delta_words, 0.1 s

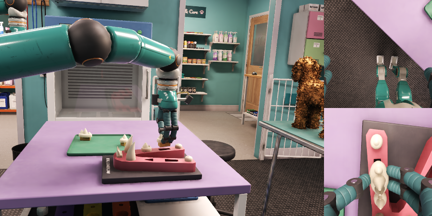R 19 245 838, 0 100 1, 35 1 -94, 20, tips 0 -18 145, 12 19 146, -12 20 146. L -536 65 1073, 0 100 0, 78 0 -62, 126, tips 0 75 145, 12 -74 147, -12 -74 147. Camera 332, 1 18 98, 100 -4 0

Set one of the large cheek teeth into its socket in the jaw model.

R right 1 down 1 tipaway 0 close 15t500512495i500490496m500489496 L right 0
